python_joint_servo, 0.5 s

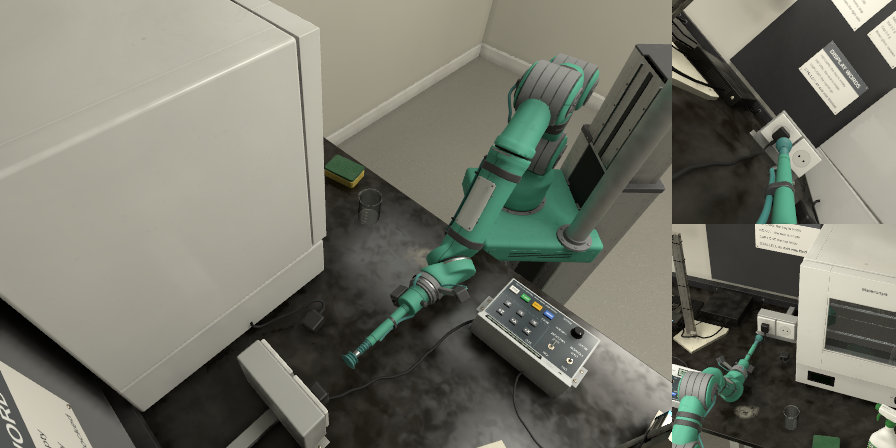R joints -53 4 53 87 27 -63 131, 551 589 80, 70 71 0, 35 -35 87, 40. Torso joints 440. Camera 563 886 853, 2 -63 -78, -100 -3 0
arm.servo_j([-0.933, 0.070, 0.921, 1.510, 0.475, -1.097, 2.281])
arm.gripper.move(0.040)
torso.move(0.440)

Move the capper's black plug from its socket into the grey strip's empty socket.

arm.servo_j([-0.930, 0.147, 0.906, 1.431, 0.469, -1.083, 2.282])
arm.gripper.move(0.000)
